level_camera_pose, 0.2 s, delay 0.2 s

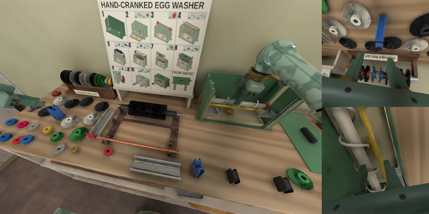R 361 335 388, -5 99 9, -29 7 -95, 33. L -547 321 354, 33 77 55, -86 0 51, 45. Base. Head 11 45. Camera 455, 0 71 71, 100 0 0
R590584347495599509471507405033 L363580338533577555414500551045 B500500500 E500500

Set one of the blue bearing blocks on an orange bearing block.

R576583331501600501445501416040
